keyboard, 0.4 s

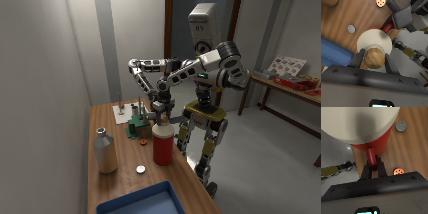R -6 611 804, 14 86 -49, -96 0 -28, 16. L 19 478 714, 0 100 1, 74 0 67, 56. Base. Camera 753, 0 48 88, 100 -1 0

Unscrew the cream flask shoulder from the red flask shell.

R> x15 L> r6 x10
